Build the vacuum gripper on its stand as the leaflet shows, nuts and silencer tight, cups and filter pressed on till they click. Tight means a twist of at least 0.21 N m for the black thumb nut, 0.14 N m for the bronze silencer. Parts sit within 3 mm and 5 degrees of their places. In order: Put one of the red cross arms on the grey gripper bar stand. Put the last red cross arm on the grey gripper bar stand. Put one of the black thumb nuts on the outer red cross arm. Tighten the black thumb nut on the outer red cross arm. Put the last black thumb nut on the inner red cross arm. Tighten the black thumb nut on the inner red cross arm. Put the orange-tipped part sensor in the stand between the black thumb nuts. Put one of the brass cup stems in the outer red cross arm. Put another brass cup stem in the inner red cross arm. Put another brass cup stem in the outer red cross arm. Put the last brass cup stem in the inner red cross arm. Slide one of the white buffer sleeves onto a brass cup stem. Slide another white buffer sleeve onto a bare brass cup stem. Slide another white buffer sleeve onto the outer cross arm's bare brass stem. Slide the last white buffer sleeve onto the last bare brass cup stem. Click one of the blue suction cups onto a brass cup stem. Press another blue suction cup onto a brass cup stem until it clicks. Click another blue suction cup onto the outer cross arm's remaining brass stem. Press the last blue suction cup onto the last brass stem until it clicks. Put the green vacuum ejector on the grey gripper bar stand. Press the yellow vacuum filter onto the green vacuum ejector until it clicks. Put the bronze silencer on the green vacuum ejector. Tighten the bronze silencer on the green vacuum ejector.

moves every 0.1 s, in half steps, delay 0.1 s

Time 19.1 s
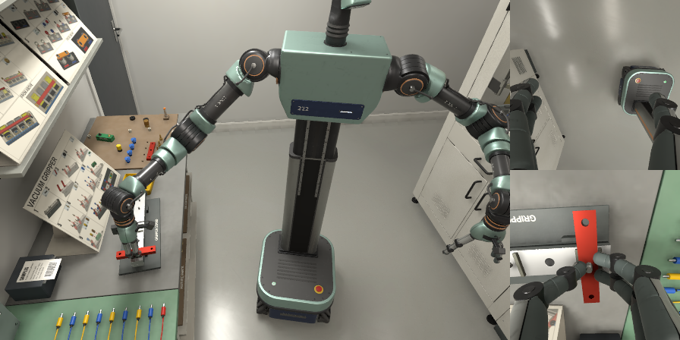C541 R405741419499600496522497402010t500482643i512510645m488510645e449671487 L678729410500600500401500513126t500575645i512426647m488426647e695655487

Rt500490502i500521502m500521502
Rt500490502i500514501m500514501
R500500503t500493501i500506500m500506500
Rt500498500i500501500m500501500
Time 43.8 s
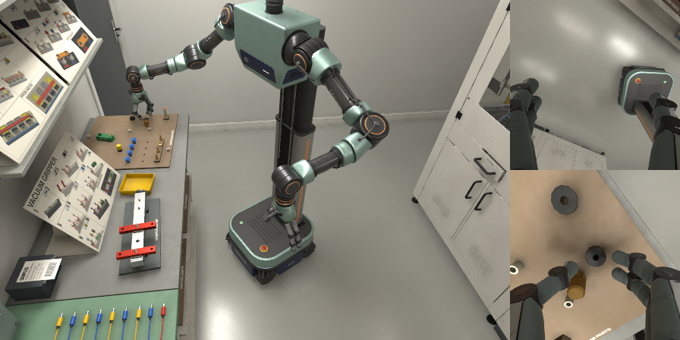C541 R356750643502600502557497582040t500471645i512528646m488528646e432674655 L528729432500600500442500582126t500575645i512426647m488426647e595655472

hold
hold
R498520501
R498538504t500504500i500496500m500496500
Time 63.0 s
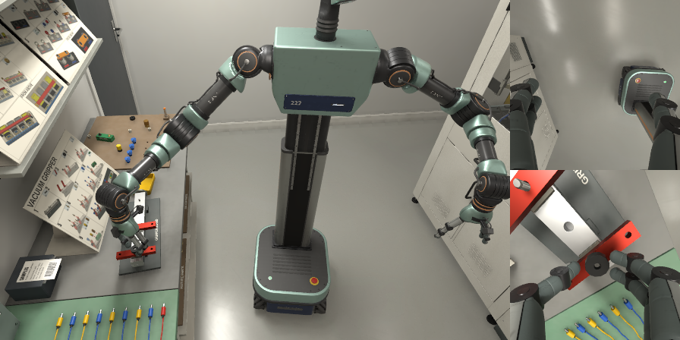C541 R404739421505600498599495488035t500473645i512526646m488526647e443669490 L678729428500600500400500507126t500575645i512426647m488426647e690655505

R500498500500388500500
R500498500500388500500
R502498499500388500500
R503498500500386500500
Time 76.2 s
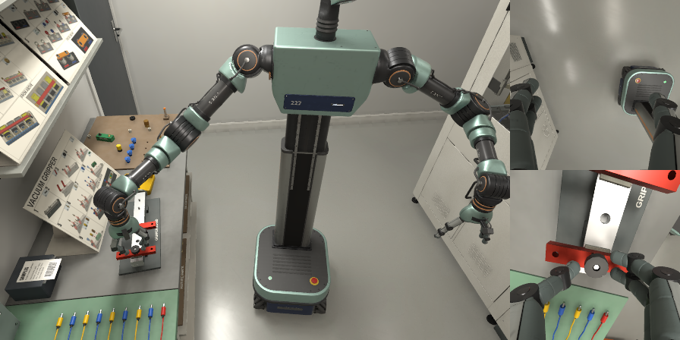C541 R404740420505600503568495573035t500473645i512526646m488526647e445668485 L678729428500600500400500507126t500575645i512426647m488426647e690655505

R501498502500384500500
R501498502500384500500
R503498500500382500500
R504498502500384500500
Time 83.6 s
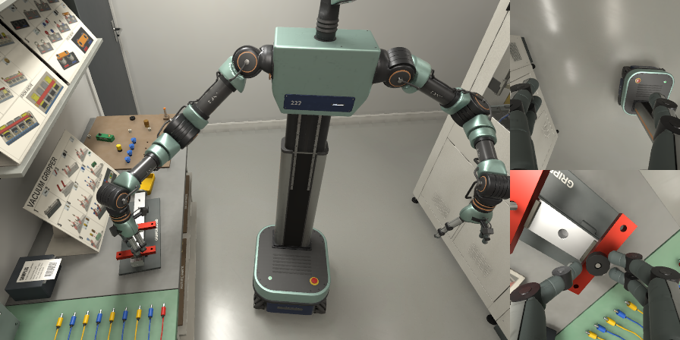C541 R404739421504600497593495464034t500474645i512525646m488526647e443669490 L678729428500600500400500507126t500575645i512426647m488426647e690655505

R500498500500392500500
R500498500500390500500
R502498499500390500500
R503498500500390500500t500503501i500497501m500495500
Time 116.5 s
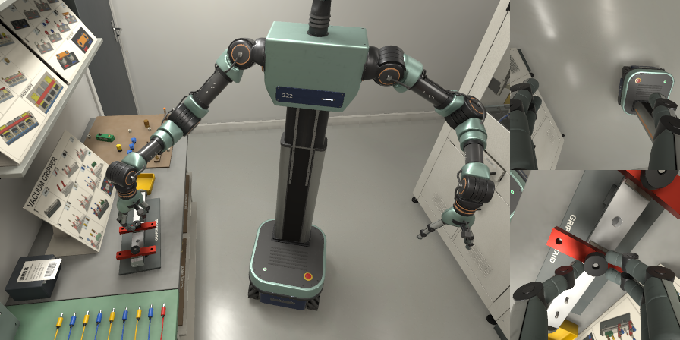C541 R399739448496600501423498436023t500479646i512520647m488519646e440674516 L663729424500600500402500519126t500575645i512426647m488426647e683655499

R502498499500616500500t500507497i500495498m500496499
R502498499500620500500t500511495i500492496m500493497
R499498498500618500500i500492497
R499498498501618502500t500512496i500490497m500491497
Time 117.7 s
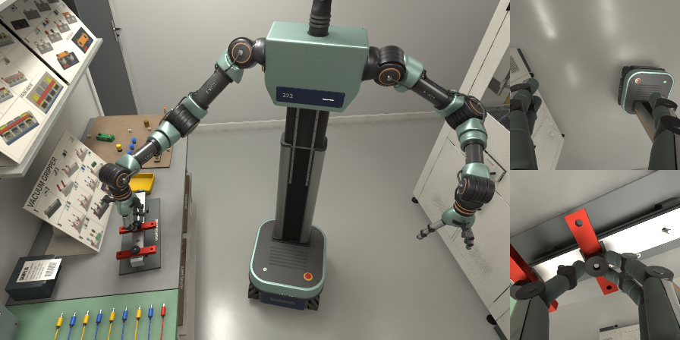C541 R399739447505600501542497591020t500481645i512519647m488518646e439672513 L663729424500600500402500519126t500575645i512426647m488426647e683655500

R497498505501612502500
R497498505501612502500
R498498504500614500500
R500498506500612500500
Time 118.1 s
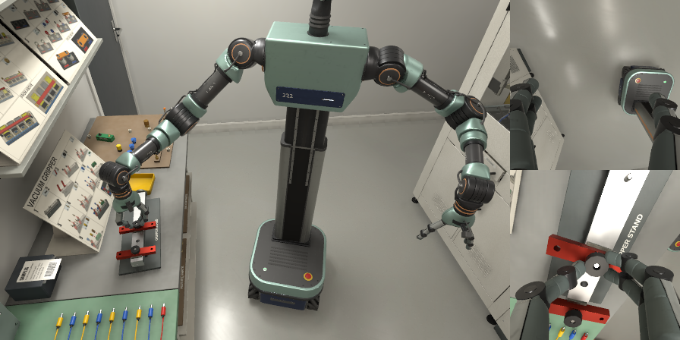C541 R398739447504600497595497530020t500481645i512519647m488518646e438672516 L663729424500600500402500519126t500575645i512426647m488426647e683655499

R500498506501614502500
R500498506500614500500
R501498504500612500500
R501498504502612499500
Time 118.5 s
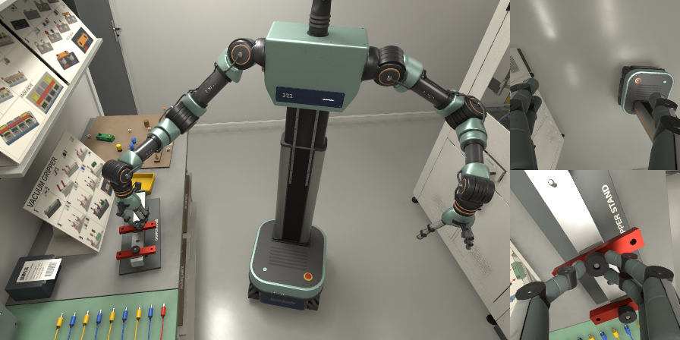C541 R398739448501600495591497459020t500481645i512519647m488518646e438673519 L663729424500600500402500519126t500575645i512426647m488426647e683655499

R503498503502614499500
R503498503500614500500
R503498503501614502500
R504498502500612500500t500509497
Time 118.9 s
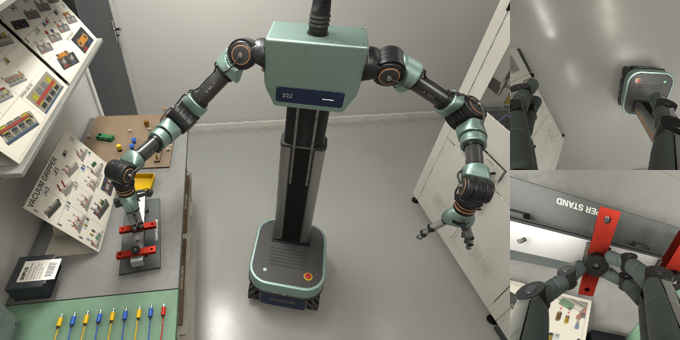C541 R399739448497600497522497402020t500481645i512519647m488518646e439674519 L662729424500600500402500519126t500575645i512426647m488426647e683655499

R503498500500582500500t500504499i500495499m500496499
R501496502500536500500t500499500i500501500m500501500
Rt500499500i500502500m500502500
Rt500498500i500504500m500504500
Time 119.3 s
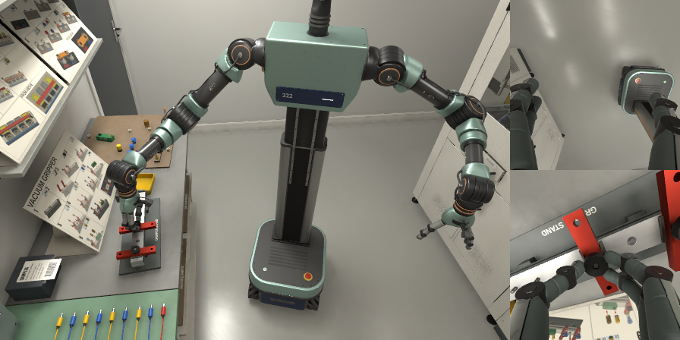C541 R399739448496600498485497401022t500479646i512520647m488518647e439674519 L662729424500600500402500519126t500575645i512426647m488426647e683655499

Rt500497500i500504500m500504500
Rt500494500i500505500m500507500
hold
R500498503500494500500
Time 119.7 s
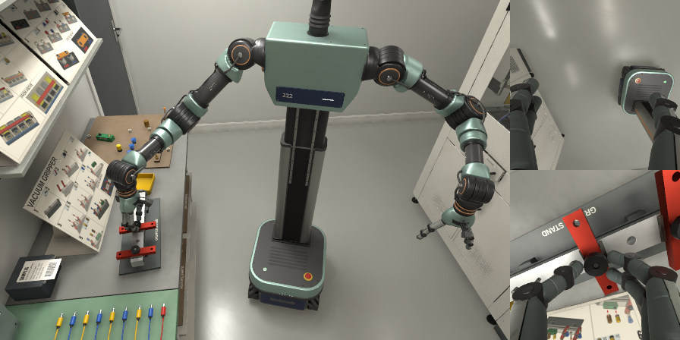C541 R399739448496600498485497401032t500475646i512524647m488523647e439674519 L663729424500600500402500519126t500575645i512426647m488426647e683655499

R500498503500458500500t500499500
R500498503500416500500
R498498501499394498500
R498498501499390498500
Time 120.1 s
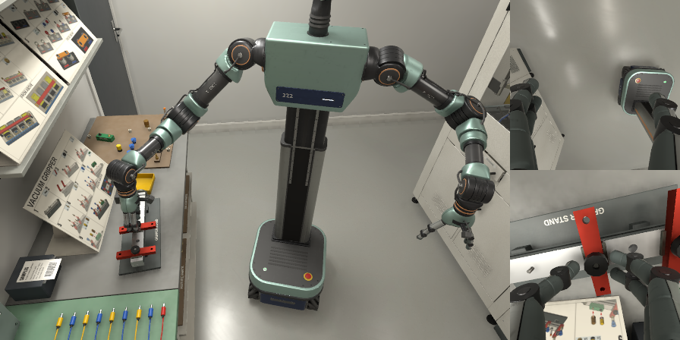C541 R399739448498600496536497407036t500473646i512526647m488526647e438674519 L663729424500600500402500519126t500575645i512426647m488426647e683655499

R498498501499388498500
R498498501498386501500
R498498501498386501500
R498498501500386500500
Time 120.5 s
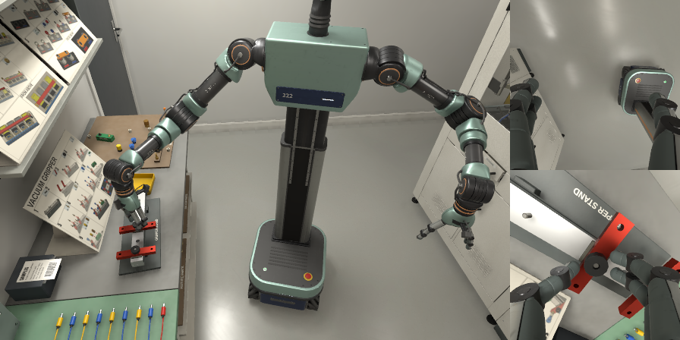C541 R398739448501600495589497454036t500473646i512526647m488526647e438673519 L663729424500600500402500519126t500575645i512426647m488426647e683655499

R500498500499386498500
R500500500499388498500
R500500500500388500500
R502498499498386501500
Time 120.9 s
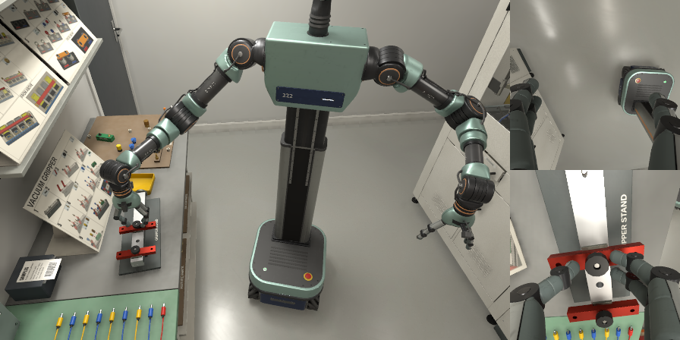C541 R398739448505600498594496535036t500473646i512526647m488526647e438672515 L663729424500600500402500519126t500575645i512426647m488426647e683655499

R503498500498388501500
R503498500499386498500
R501498502499384498500
R501498502498384501500
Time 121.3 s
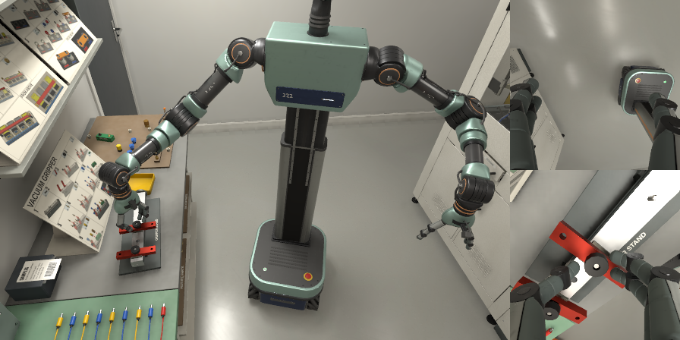C541 R399739447506600501537497593036t500473646i512526647m488526647e439672512 L663729424500600500402500519126t500575645i512426647m488426647e683655499

R503498500498384501500
R504498502500382500500
R503498503499382498500
R503498503499382498500
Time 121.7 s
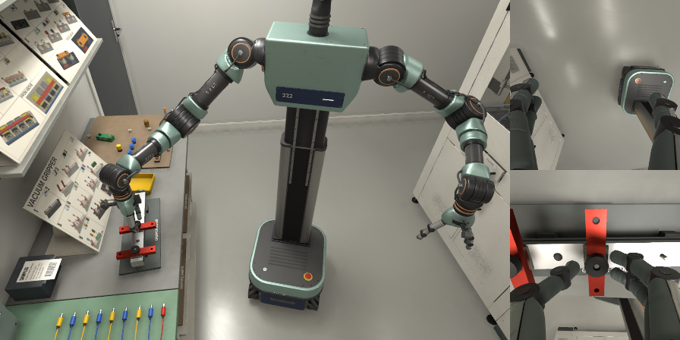C541 R399739447502600505444497583036t500473646i512526647m488526647e440673511 L663729424500600500402500519126t500575645i512426647m488426647e683655499

R501498504498382501500
R501498504498382501500
R501500504499380498500
R501498504499382498500
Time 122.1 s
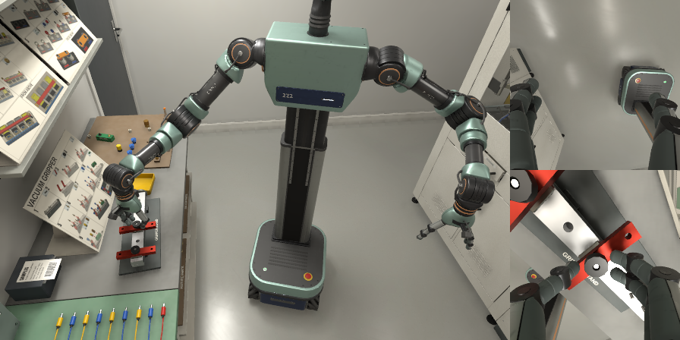C541 R399739447498600504402497522036t500473646i512526647m488526647e441674514 L663729424500600500402500519126t500575645i512426647m488426647e683655499

R500498506500380500500t500506500i500494500m500495500
R500498506500382500500
R500498503499396498500m500495500
R500500503499440498500t500505500i500495500m500495500
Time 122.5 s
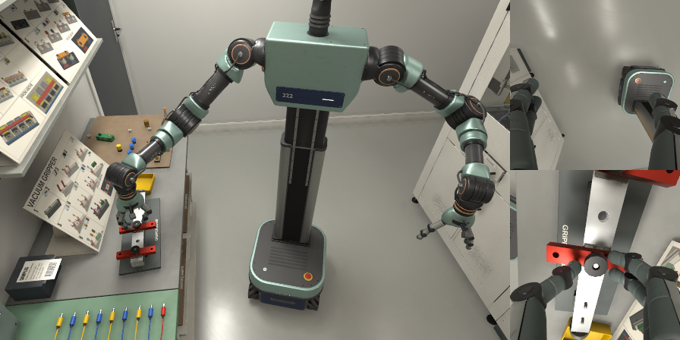C541 R399739448496600501426498433026t500478646i512521647m488522647e440675517 L663729424500600500402500519126t500575645i512426647m488426647e683655499

R500500503500494500500t500502500i500499500m500498500
R501498502500556500500t500505498i500495498m500497499
R502498499500600500500t500508496i500493497m500495498
R502498499500616500500t500508497
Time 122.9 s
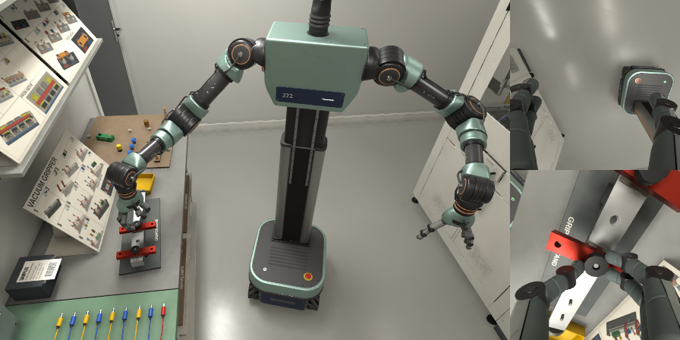C541 R399739448497600502409498459022t500480645i512519647m488519646e440674516 L663729424500600500402500519126t500575645i512426647m488426647e683655499

R502498499501616502500m500497499
R499498498501618502500t500508498m500496499
R499498498500618500500t500509497i500492498m500495499
R499498498500620500500t500510496m500494498
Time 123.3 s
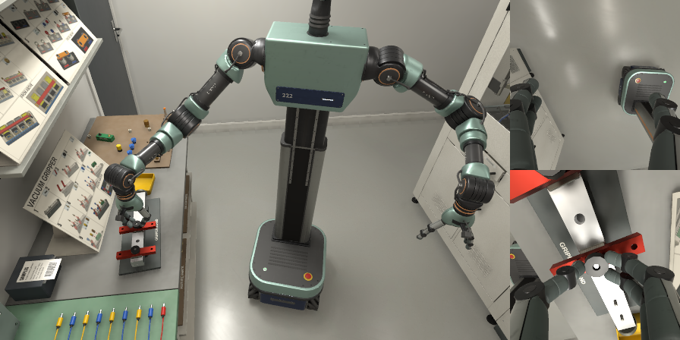C541 R399739447500600505410498543021t500481645i512519646m488518646e441674512 L663729424500600500402500519126t500575645i512426647m488426647e683655499

R497498500501618502500t500511496i500491497
R497498500501620502500
R496498501500620500500i500490497m500493498
R497498503500618500500
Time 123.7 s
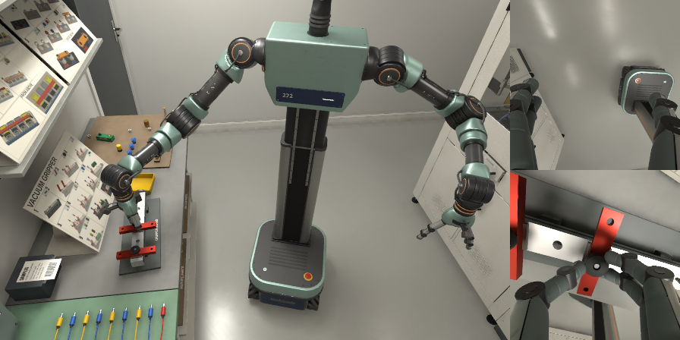C541 R399739447504600504475497597020t500481645i512519646m488518646e440673511 L663729424500600500402500519126t500575645i512426647m488426647e683655499

R497498503501618502500
R497498503501618502500
R495498504500616500500
R498498504500614500500
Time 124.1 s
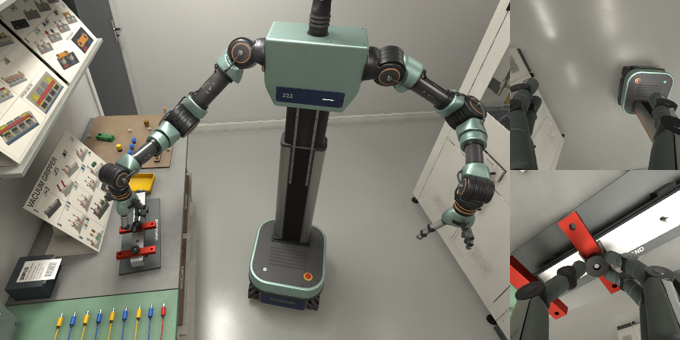C541 R399739447505600500556497583020t500481645i512520647m488518646e439672513 L663729424500600500402500519126t500575645i512426647m488426647e683655499

R498498504501614502500
R500498506500612500500
R500498506500612500500
R500498506502614499500t500509497m500494498
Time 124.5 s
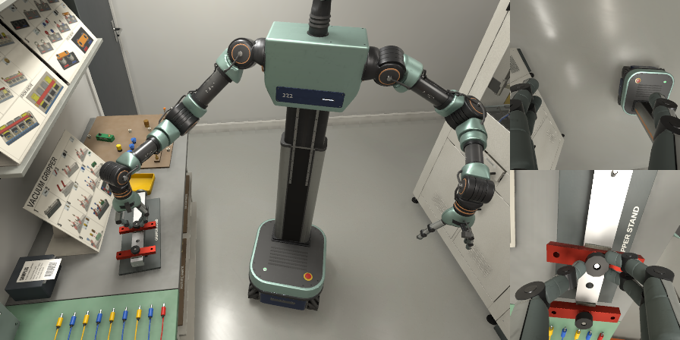C541 R398739447504600497599497514020t500481645i512519647m488518646e438673517 L662729424500600500402500519126t500575645i512426647m488426647e683655499

R501498504502612499500t500510497i500489497m500493498
R501498504501612502500
R502498506501614502500i500490497m500494498
R503498503500612500500m500493498
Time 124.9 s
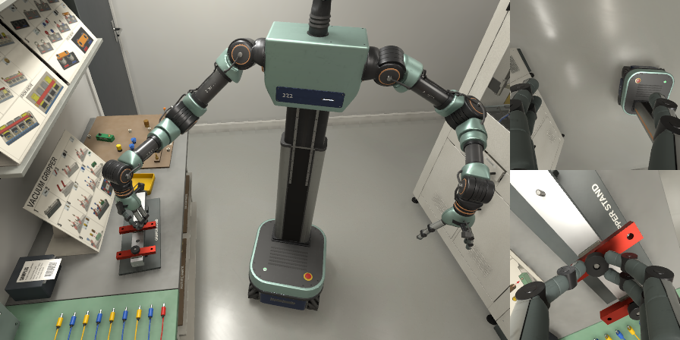C541 R398739448500600496577497436020t500481645i512519647m488518646e438673519 L663729424500600500402500519126t500575645i512426647m488426647e683655499

R503498503500614500500t500511496
R503498503500614500500
R504498502500612500500t500510496m500495498
R504498502500590500500t500505498i500495498m500497499
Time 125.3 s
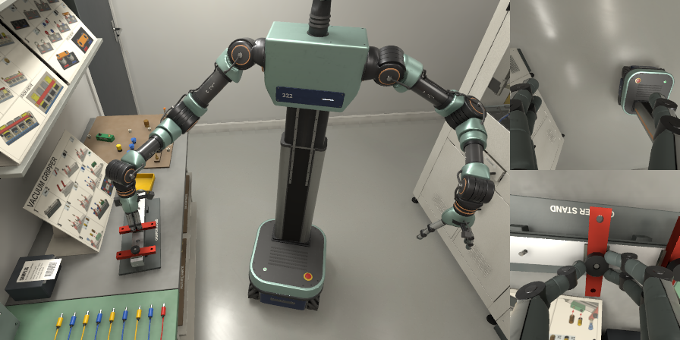C541 R399739448497600497515497401020t500481645i512519647m488518646e439674519 L663729424500600500402500519126t500575645i512426647m488426647e683655499

R501496502500544500500t500500501i500499500m500499500
R501496502500512500500t500499500i500502500m500501500
R501496502t500498500i500503500m500503500
Rt500497499i500504500m500504500
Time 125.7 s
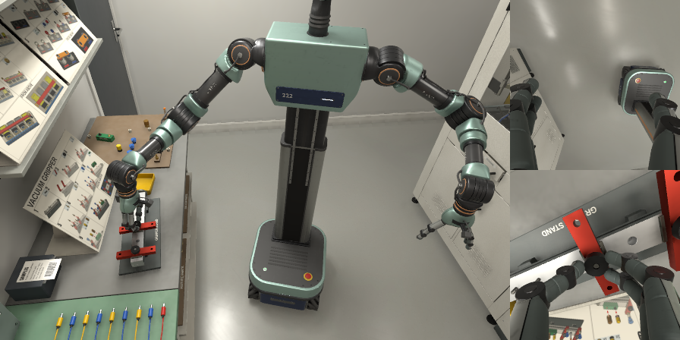C541 R399739448496600498485498401024t500479646i512521647m488519646e439674519 L662729424500600500402500519126t500575645i512426647m488426647e683655499

Rt500494499i500505500m500506500
Rt500494500
R500498503500498500500t500496500
R500498503500466500500
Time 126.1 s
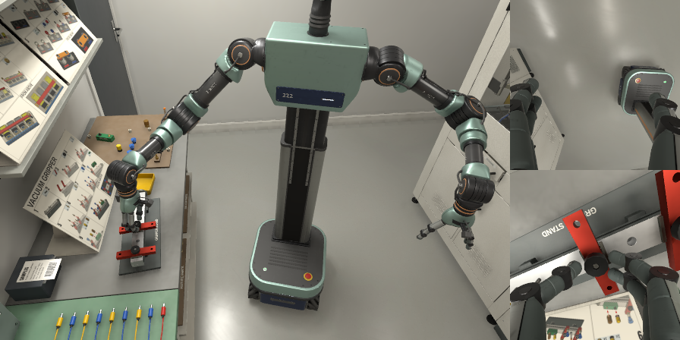C541 R399739448496600498485497401035t500473645i512525647m488525646e439674519 L663729424500600500402500519126t500575645i512426647m488426647e683655499

R497498503499422498500m500501500
R497498503499396498500
R497498503499388498500
R498498501498388501500
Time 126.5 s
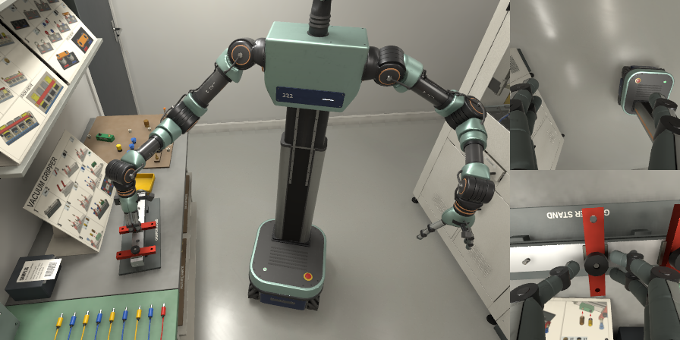C541 R399739448499600496542497409036t500473645i512526647m488526646e438674519 L663729424500600500402500519126t500575645i512426647m488426647e683655499

R500498500498388501500
R498500501500386500500
R498500501499388498500
R500498500499386498500
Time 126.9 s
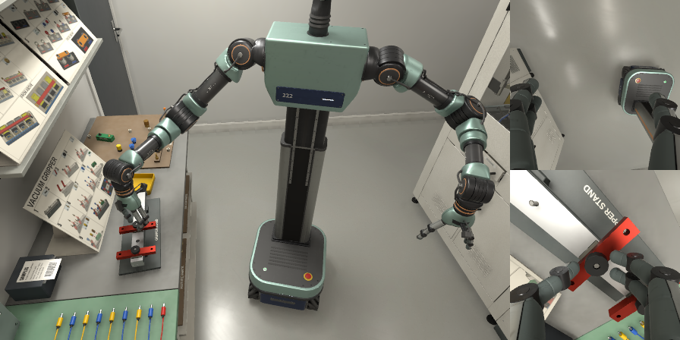C541 R398739448503600496598496479036t500473645i512526647m488526646e438673518 L663729424500600500402500519126t500575645i512426647m488426647e683655499

R500498500498388501500
R502498499498386501500
R502498499500386500500
R500498500500388500500
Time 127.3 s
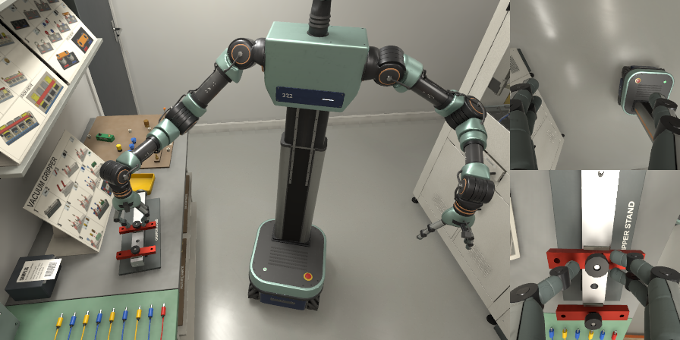C541 R398739447505600498587497550036t500473645i512526647m488526646e439672514 L662729424500600500402500519126t500575645i512426647m488426647e683655499

R501498502500386500500
R503498500499388498500
R503498500499386498500
R504498502497382500500
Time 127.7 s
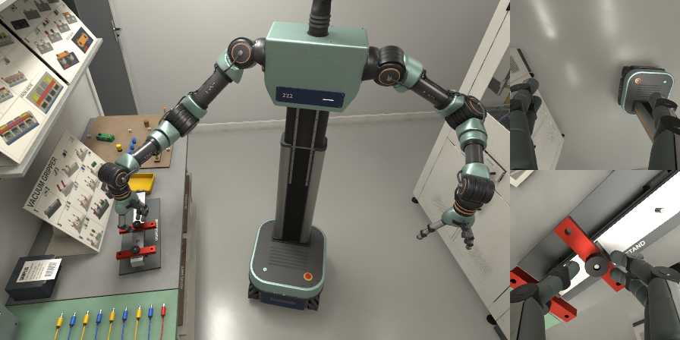C541 R399739447505600502522497598036t500473645i512526647m488526646e440672512 L663729424500600500402500519126t500575645i512426647m488426647e683655499

R503498503498380501500
R503498503498382501500
R503498503500382500500
R501500504499380498500
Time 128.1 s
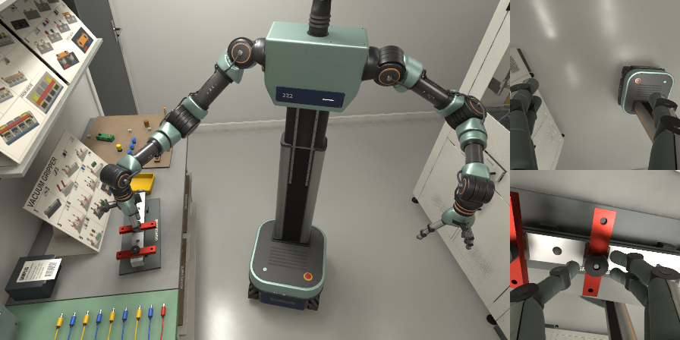C541 R399739447501600504440497580036t500473645i512526647m488526646e440673512 L663729424500600500402500519126t500575645i512426647m488426647e683655499

R501500504499380498500
R501498504500384500500
R501498504500384500500
R501498504499382498500t500504500i500495499m500497500
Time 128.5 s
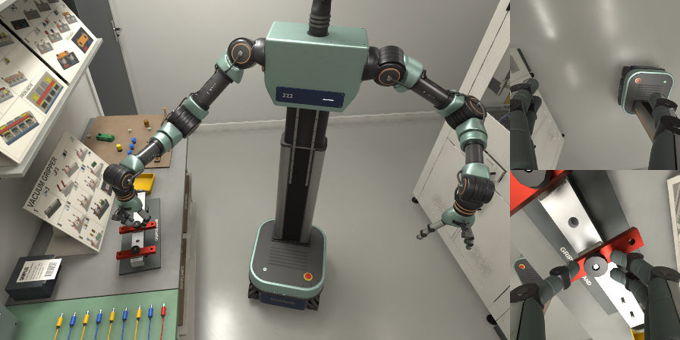C541 R399739447497600504400498493036t500473645i512526647m488526646e441674514 L663729424500600500402500519126t500575645i512426647m488426647e683655499

R500498506499382498500m500496500
R498498504497388500500t500504500i500495500
R500498503499430498500t500504500i500496500m500496500
R501498502500480500500t500504500i500496500m500496500
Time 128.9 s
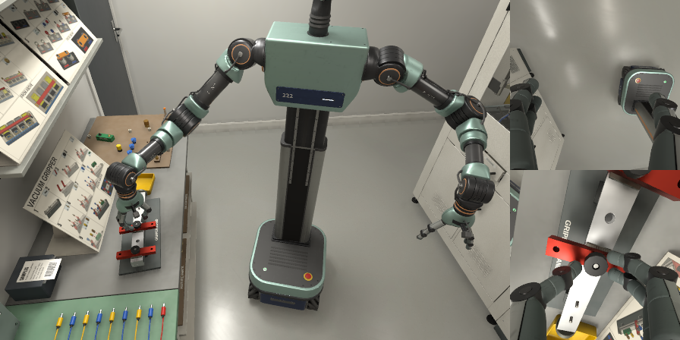C541 R399739448496600501431498428027t500477645i512521647m488522646e440675517 L663729424500600500402500519126t500575645i512426647m488426647e683655499

R500498500500542500500t500504500i500496500m500496500
R501500502500588500500t500501500i500499500m500501500
R502500499500608500500t500504498i500497499m500499499
R502500499501610502500t500506498i500496499m500498499
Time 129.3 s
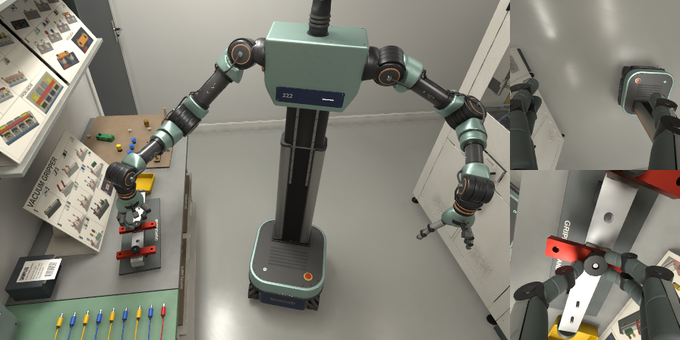C541 R399739448497600503404498473024t500479645i512519647m488520646e440674515 L663729424500600500402500519126t500575645i512426647m488426647e683655499

R498498501501610502500t500507497i500496498m500495498
R498498501500612500500t500506498i500496498m500493498
R498498501500614500500t500507498i500496498
R498496501500612500500i500495498m500493498
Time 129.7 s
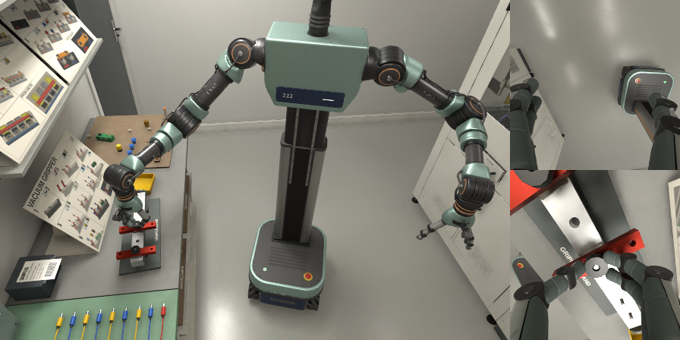C541 R399739447500600505415498552020t500481644i512518646m488519646e441674512 L662729424500600500402500519126t500575645i512426647m488426647e683655499

R498498501501612502500t500509497i500494498m500492498
R498498501501614502500
R498496501500612500500t500510497i500493499m500492498
R498498504500614500500m500491498
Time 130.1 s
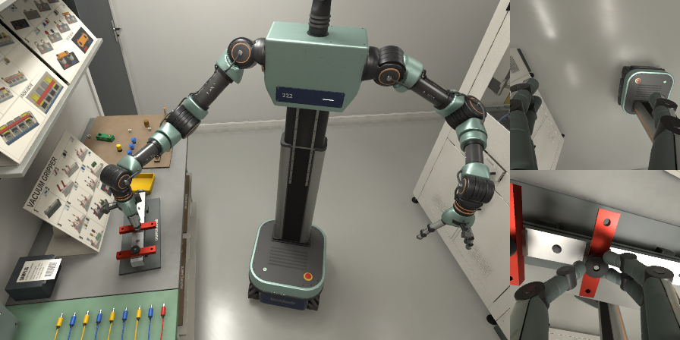C541 R399739447504600504480497598020t500481644i512518646m488519646e440673512 L663729424500600500402500519126t500575645i512426647m488426647e683655499

R498498504500614500500
R498498504500612500500
R500498503501614502500
R500498503503606500500
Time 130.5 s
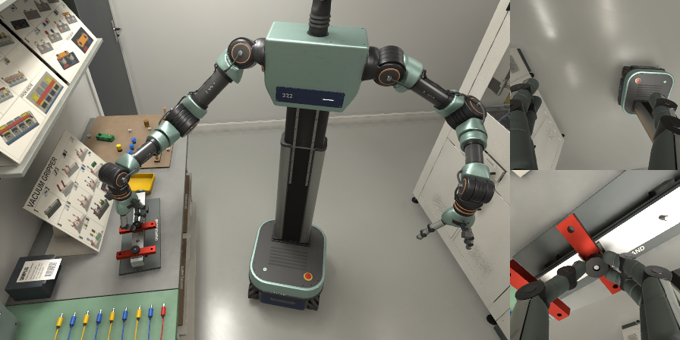C541 R398739447505600500560497580020t500481645i512517646m488519646e439672514 L663729424500600500402500519126t500575645i512426647m488426647e683655499

R500498503500566500500
hold
hold
hold
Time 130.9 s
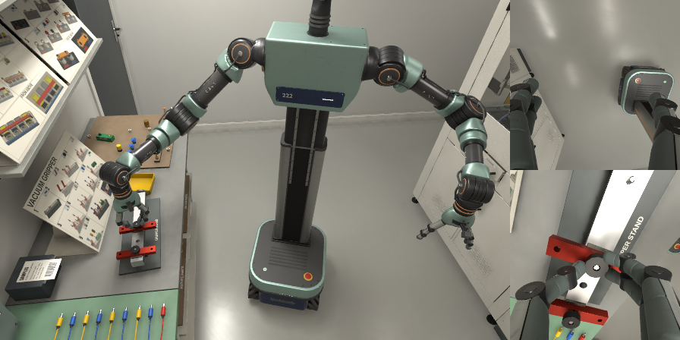C541 R398739447505600499580497560020t500481645i512517647m488519646e439672515 L663729424500600500402500519126t500575645i512426647m488426647e683655499

R501498502500522500500t500516493i500488495m500486495
R500498503500544500500t500523489i500482492m500481492
R500498503500554500500m500480492
R500498503500552500500t500524489i500481493m500479492
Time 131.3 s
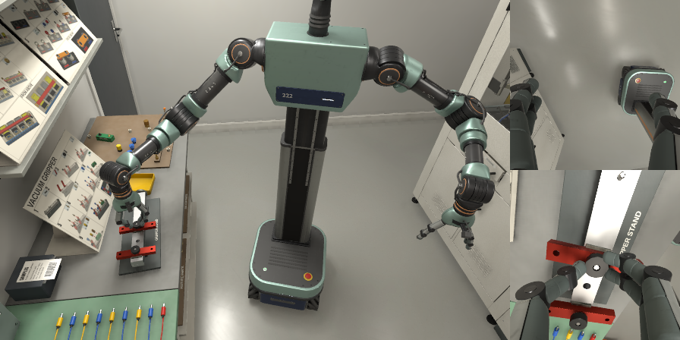C541 R398740448505600498591497542018t500482644i512517646m488518646e438673516 L662729424500600500402500519126t500575645i512426647m488426647e683655499

R500498503500552500500
R500498503500554500500
R501498502500554500500i500481492
R501498502500554500500
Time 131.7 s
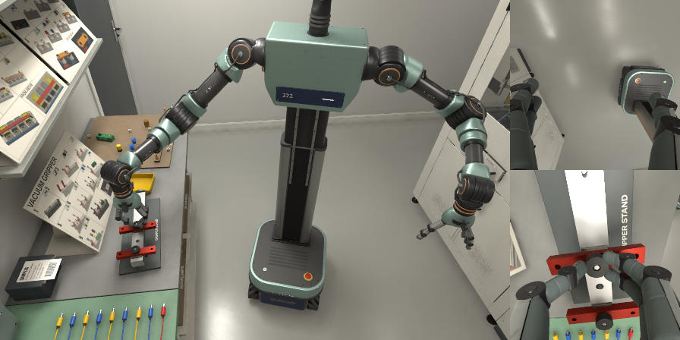C541 R398740448503600497600497504018t500483644i512517646m488518646e438673517 L663729424500600500402500519126t500575645i512426647m488426647e683655499

R501498502500554500500
R501498502500552500500
R501498502500552500500
R501498502500552500500
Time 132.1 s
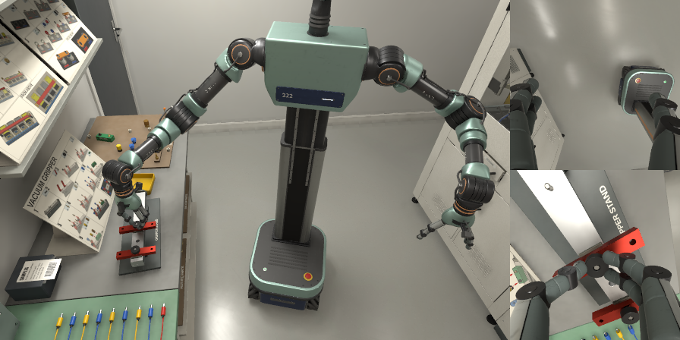C541 R398740448502600496594497465018t500482644i512517646m488518646e438673519 L663729424500600500402500519126t500575645i512426647m488426647e683655499

R500498503500552500500
R500498503500554500500
R501498502500554500500
R501498502501554502500
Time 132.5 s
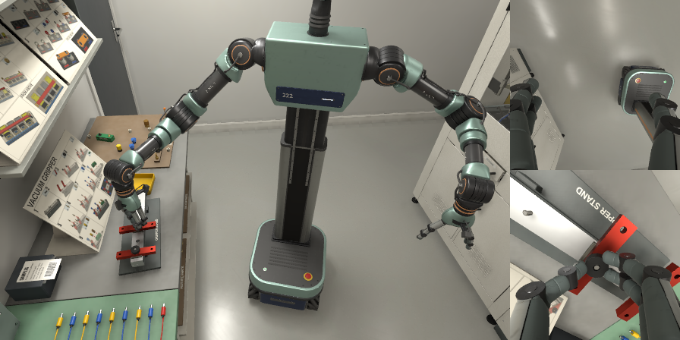C541 R399740448500600495570497429018t500482644i512517646m488518646e438674520 L663729424500600500402500519126t500575645i512426647m488426647e683655499

R501498502500554500500
R501498502500554500500
R501498502500552500500
R501498502500552500500
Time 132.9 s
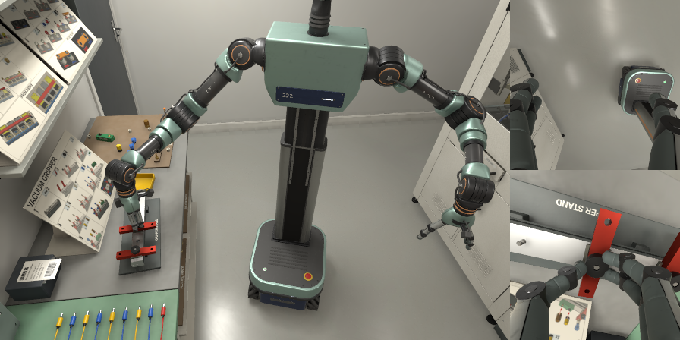C541 R399740448498600496542497409018t500482644i512516646m488518646e439674520 L663729424500600500402500519126t500575645i512426647m488426647e683655499

R501498502500554500500
R501498502500552500500
R498498501500540500500
R498498501500528500500
